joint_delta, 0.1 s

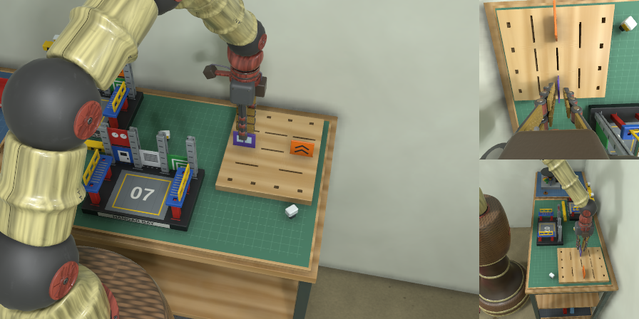R joints 19 32 32 77 0 38 73, 649 -202 95, 0 0 -100, -100 4 0, 18. Torso joints 292. Base. Camera -284 -338 1094, 64 10 -76, 16 -99 1

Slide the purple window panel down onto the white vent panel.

R500514505494500487495500 B500500500
